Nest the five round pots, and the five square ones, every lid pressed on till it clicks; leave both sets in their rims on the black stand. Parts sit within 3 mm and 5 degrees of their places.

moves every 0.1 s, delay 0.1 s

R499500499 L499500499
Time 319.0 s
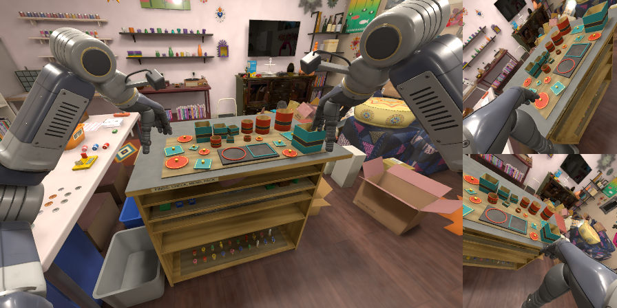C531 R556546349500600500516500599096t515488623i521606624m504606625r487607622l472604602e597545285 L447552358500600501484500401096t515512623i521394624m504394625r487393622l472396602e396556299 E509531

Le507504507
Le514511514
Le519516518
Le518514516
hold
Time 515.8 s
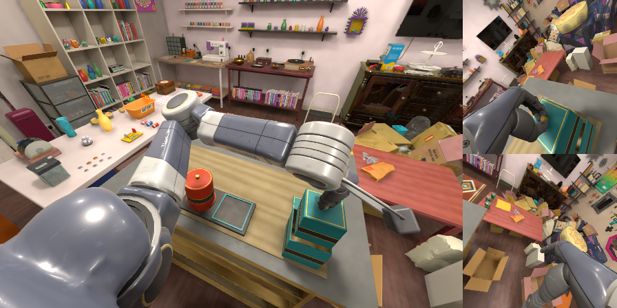C540 R657551278499600500576501565096t515488623i521606624m504606625r487607622l472604602e623556210 L554584307504600507417507445004t515466624i524446625m507448625r489457556l478458551e472547342 E536540

hold
hold
L498500499500498500500
L499501500501497500500
L499502500501497500500
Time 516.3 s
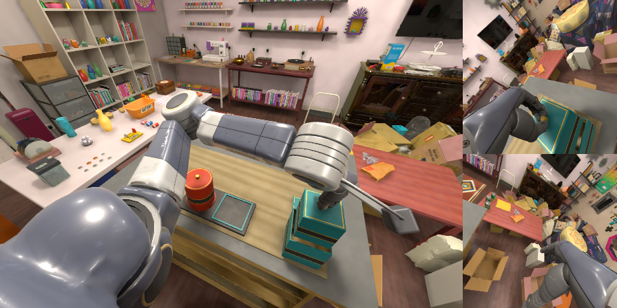C540 R657551278499600500576501565096t515488623i521606624m504606625r487607622l472604602e623556210 L554585308504600508418507443004t515466624i524446625m507448625r489457556l478458551e472547342 E536540

L499502500500498500500
L498506499500499500500
L498512499
L499523499i499505498
L499531500e500514502
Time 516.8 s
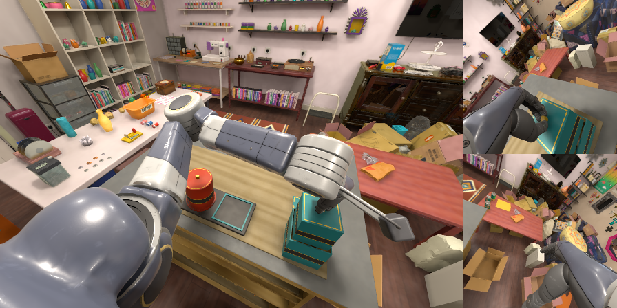C540 R657551278499600500576500565096t515488623i521606624m504606625r487607622l472604602e623557211 L554591308503600508419507442004t515466624i524446625m507448625r489457556l478458551e473550342 E536540

L498535500e499515502
L498536500e499516502
L498536500
L498534499
L498523499
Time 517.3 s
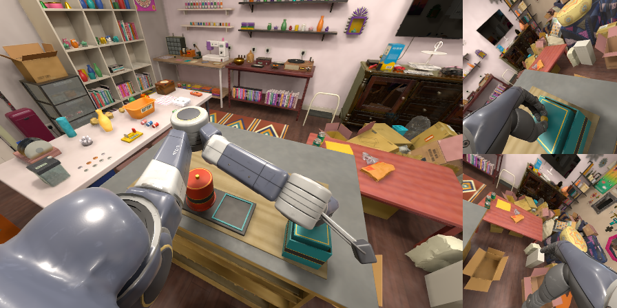C540 R657550278499600500576501565096t515488623i521606624m504606625r487607622l472604602e623556210 L554612308503600508419507442004t515466624i524446625m507448625r489457556l478458551e473559343 E536540

L499512499
L499506500
L499503500
L499501500
hold
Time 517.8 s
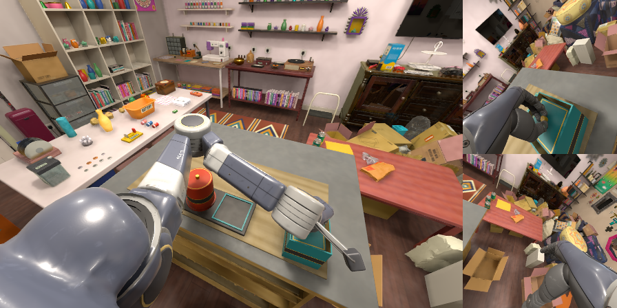C540 R657550278499600500576500565096t515488623i521606624m504606625r487607622l472604602e623556211 L554615308504600508419508442004t515466624i524446625m507448625r489457556l478458551e473562343 E536540

hold
L499498499
L500497499
L501496499
hold
L499500499
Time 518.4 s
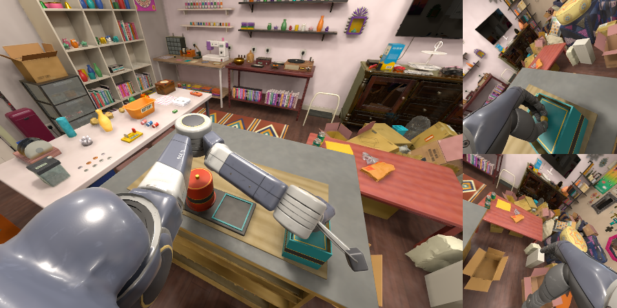C540 R657550278499600500576501565096t515488623i521606624m504606625r487607622l472604602e623556210 L554614307503600508419507442004t515466624i524446625m507448625r489457556l478458551e474561343 E536540

L498503499e500498500
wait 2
Lt500491498i499503499m499506497
L499499500t500497499i500501500m500502499
Lt500501500i500499500m500499500
L498498500t500502500i500498500m500498500
L498495500t500503500i500497500m500497500
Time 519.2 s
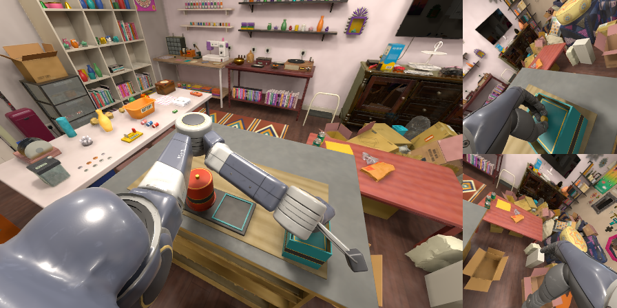C540 R657550278499600500576501565096t515488623i521606624m504606625r487607622l472604602e623556211 L554615307503600508419507442008t515468624i524444625m507447625r489457556l478458551e474561343 E536540

L499491499t500503500i500497500m500497500
L499485499t500502500
L499482499t500499500i500496500m500493500r500500503l501502502
L498487500t500497500r500501504l500501503
Lr500502507l501502505
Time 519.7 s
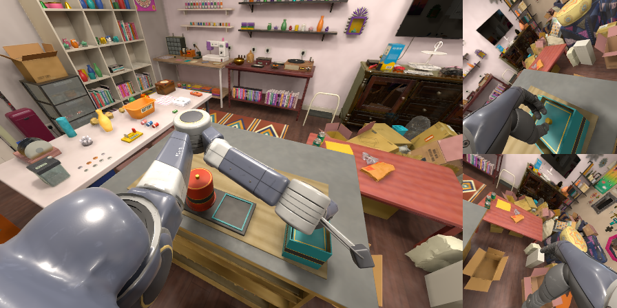C540 R657550278499600500576501565096t515488623i521606624m504606625r487607622l472604602e623556211 L554608307504600508419508442014t515470624i524440625m507441625r489458557l478459552e474558343 E536540

Ll500501503
Li499499500r500499504l500500502
Lr500500502l500500502
Lr500500502
L500497501t500509500i500491500m499492500
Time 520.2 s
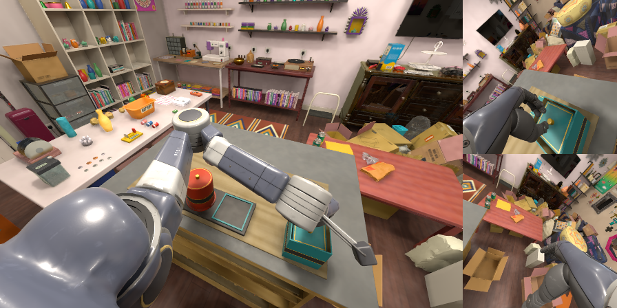C540 R657550278499600500576501565096t515488623i521606624m504606625r487607622l472604602e623556211 L554608307504600508419507442015t515468624i523438625m507438625r490459564l478460557e474558343 E536540

L501494504500501500500t500511500i500490500m499490500l501500501
L505493513499505501500r500501501l501500501
L510496524498510501500i500496500e480502502
L514501532498513501500l500500501e478504502
L515507536498515501500e482511501
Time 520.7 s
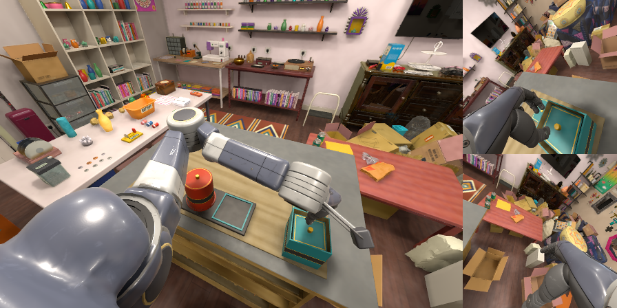C540 R657551278499600500576500565096t515488623i521606624m504606625r487607622l472604602e623557211 L559606317502600505412505452036t515479624i523428625m506428625r490460566l478460559e467558344 E536540

L516513536497515501500l500501501e487516502
L515519535497514501500e494517500
L513525532498513501500e498518500
L511531526499512501500l501500500e502522499
L508534519500509500500e505522498
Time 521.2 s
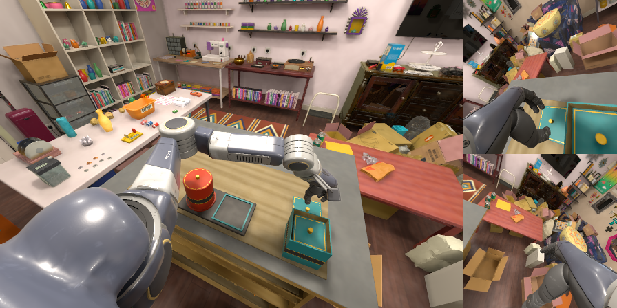C540 R657550278499600500576501565096t515488623i521606624m504606625r487607622l472604602e623556211 L566616333500600500403500474036t515479624i524428625m506428625r490460566l478461560e464567344 E536540

L505531511500505500500
L501526504
L499517500
L498510499
L499505500
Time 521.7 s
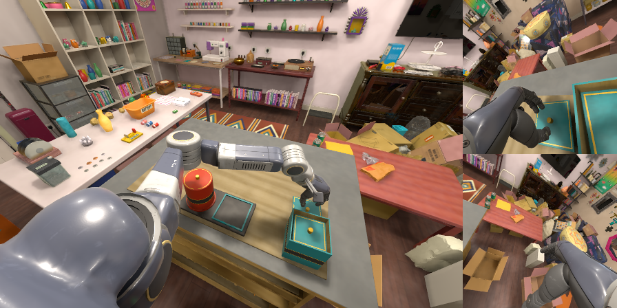C540 R657551278499600500576501565096t515488623i521606624m504606625r487607622l472604602e623557210 L568631338499600500402499480036t515479624i524428625m506428625r490460566l479461559e465575343 E536540

L499502500
hold
hold
hold
L499505499t500495500i500505500m500505500
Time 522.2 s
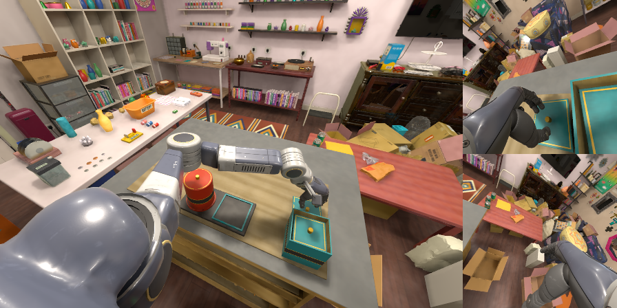C540 R657551278499600500576501565096t515488623i521606624m504606625r487607622l472604602e623557210 L569632338500600500402500480036t515479624i524428625m506428625r490460566l479461559e465575342 E536540

L500510499500500499500
L500512500i500505500
L499510500t500496500i500505500m500505500
L498507500i500505500m500505500
L499504500t500496500i500505500m500505500e502500500
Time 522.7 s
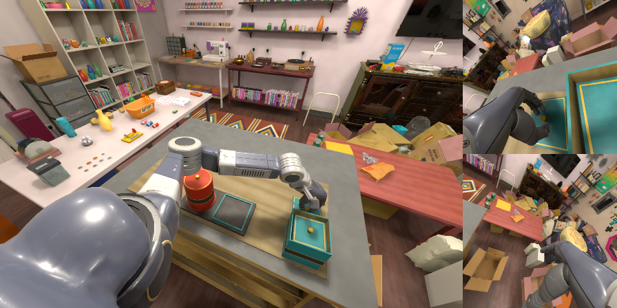C540 R657551278499600500576501565096t515488623i521606624m504606625r487607622l472604602e623557210 L569637338500600500402500480022t515473624i524436625m506436625r490460566l479461559e465579342 E536540

L499502500t500496500i500505500m500505500
Lt500496500i500505500m500505500
Lt500496500i500505500m500505500
Lt500496500i500505500m500505500
Lt500496500i500506500m500505500
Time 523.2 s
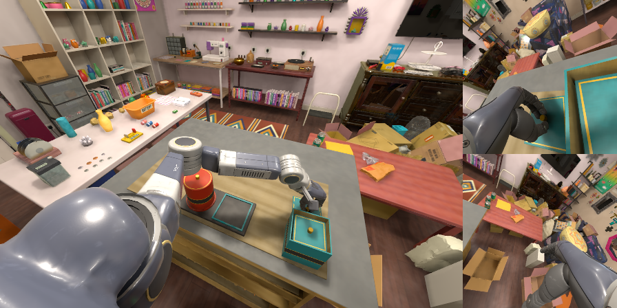C540 R657551278499600500576501565096t515488623i521606624m504606625r487607622l472604602e623557210 L569638338500600500402500480008t516467624i524443626m506444625r490460566l479461559e465578342 E536540

Lt499496500i500506500m500505500
L499499499t500501500i500500499m500505500
L499496499t500493498i499503498m500502498
L498489499t501486496i498505498m500503497r500500497l500500498
L498479499l501500497
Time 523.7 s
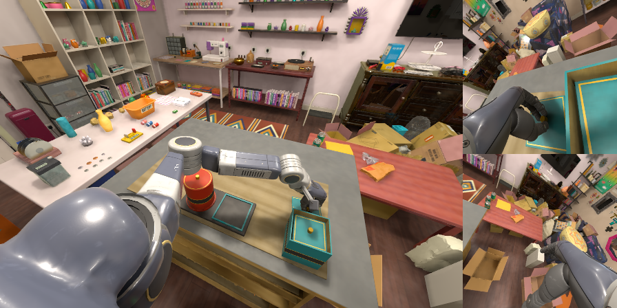C540 R657551278499600500576501565096t515488623i521606624m504606625r487607622l472604602e623557210 L569636338500600500402500480005t515466624i524445625m506446625r490460565l479461559e465577342 E536540

L498466498t501488496i499507498m500504498e501483503
L497456496t501490497i499508497m500506498r500500497l501499497e499474504
L496451493
L495450490500501500500r500500497l500500498
L492452485r500499497l500500498
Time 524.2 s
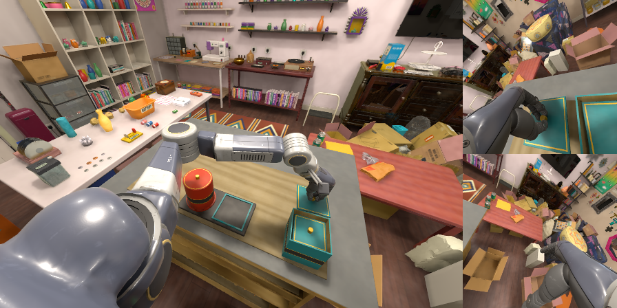C540 R657551278499600500576501565096t515488623i521606624m504606625r487607622l472604602e623557210 L568613335501600500402501481004t515465624i524445626m507446625r490460561l479460555e464565344 E536540

L489456479500501500500t501488496m499505497l500500498e497476500
L485463471499502500500r500499497l500499498e496476499
L481471465t502486495i498507497l500499498e492481499
L479484460500502500500t502488496r500499498e493488499
L478497458500502500500t502487496i498508497m500506497l500499499e495493499
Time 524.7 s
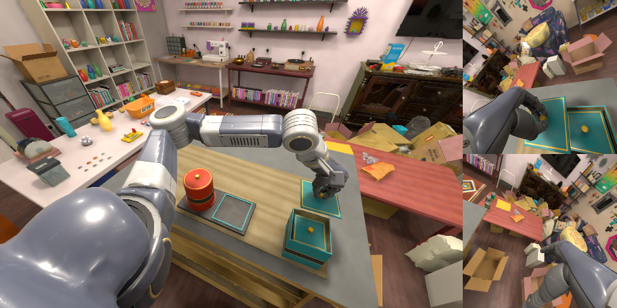C540 R657550278499600500576501565096t515488623i521606624m504606625r487607622l472604602e623556210 L559596319501600500401501484004t515465624i524445626m506446625r490459557l478459552e460554343 E536540

L481508465500502500500t502486495i498509497r500499499l500499499
L486514474t502485495m500507497r500499499
L492516485
L497514495499501501500t501490497i498507498m500505498r499498499
L499510499
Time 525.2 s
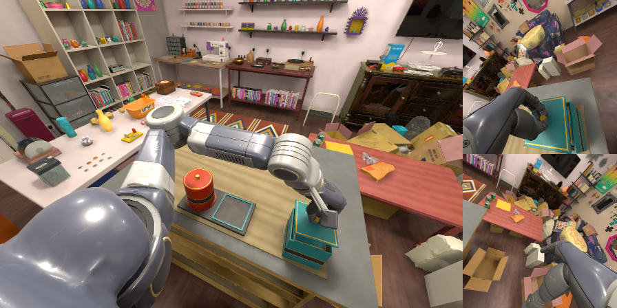C540 R657551278499600500576501565096t515488623i521606624m504606625r487607622l472604602e623557211 L554602307500600500401500486004t516465624i525445626m507446625r490458556l478458551e459556344 E536540

L499506500500500500500
hold
L499501500
L499501500
hold
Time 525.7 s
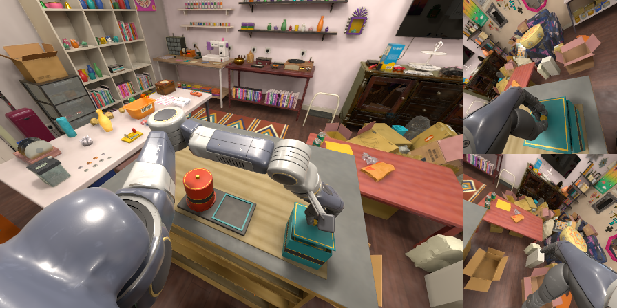C540 R657551278499600500576500565096t515488623i521606624m504606625r487607622l472604602e623557210 L554604307500600500401500486004t516465624i525445626m507446625r489457556l478458551e459558344 E536540

hold
hold
L499501499499501498500
L499502500498502496500
L498503501497502496500
L498504501497502496500
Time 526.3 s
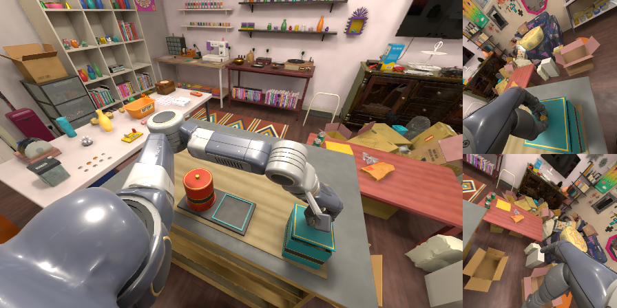C540 R657551278499600500576501565096t515488623i521606624m504606625r487607622l472604602e623557210 L554605307504600498401503488004t516465624i525445626m507446625r489457556l478458551e456561344 E536540

L499506500e495505499
L499507500
L499507499t502489496
L499506499
L499506499
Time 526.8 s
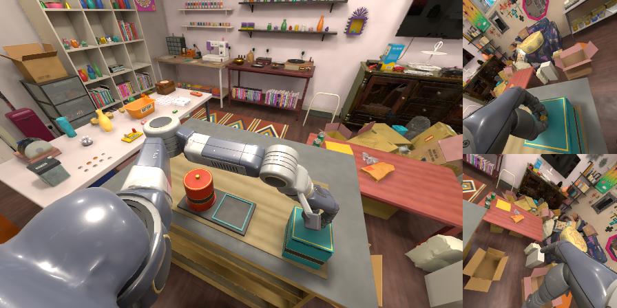C540 R657551278499600500576501565096t515488623i521606624m504606625r487607622l472604602e623557210 L554609307506600496401506489004t516465624i525445626m507446625r489457556l478458551e455564343 E536540

L498507500
L498507499
L498508499t502488497i498507497
Lt502487496i497508496m499505497
Lt502485495m499506497
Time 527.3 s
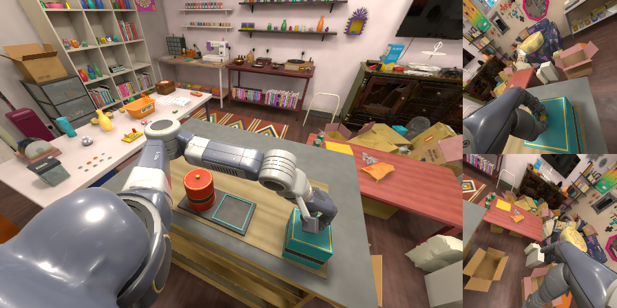C540 R658551278500600500576500565096t515488623i521606624m504606625r487607622l472604602e624557211 L554611307507600496401506489004t516465624i524445626m506446625r489457556l478458551e455565344 E536540

L499507500t501485495
Li498509497
L499506500
L499502500
L498497500
L496490501
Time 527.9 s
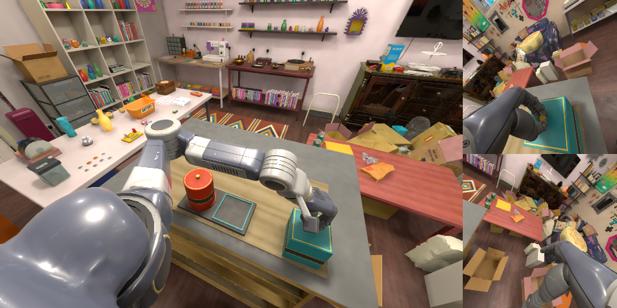C540 R658551278499600500576501565096t515488623i521606624m504606625r487607622l472604602e623557211 L554610307506600496401505489004t515465624i524445626m506446625r489457556l478458551e455565343 E536540

L492482503t501487496i498508497m500506497
L481477508500501499500t501486496i498509497e478490497
Re500499501 L470476515t501485495i498509496e462492493
L460478521500501498500m499507497e450499487
L454482524500502498500t502484495e444506480
